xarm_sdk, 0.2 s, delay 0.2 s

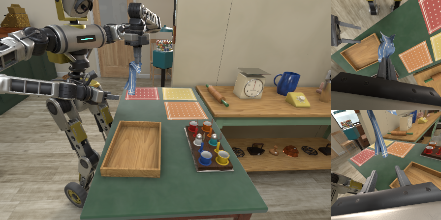R 349 -108 200, 19 91 -37, 98 -20 0, 50. L 407 21 348, 0 -1 -100, 22 98 -1, 2. Base. Camera 909 -700 543, -38 80 -46, 89 45 4
right.set_servo_cartesian([348.7, -108.3, 200.1, 179.7, -68.2, 78.8])
right.set_gripper_position(388)
left.set_servo_cartesian([407.1, 21.2, 347.6, -179.6, 0.3, 167.3])
left.set_gripper_position(16)
base.move(0.0, 0.0, 0.0)

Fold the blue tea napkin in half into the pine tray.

right.set_servo_cartesian([345.2, -69.3, 215.1, 179.4, -72.8, 77.8])
right.set_gripper_position(480)
left.set_servo_cartesian([407.1, 21.3, 347.7, -179.6, 0.3, 167.2])
left.set_gripper_position(0)
base.move(0.2, 0.1, 0.0)
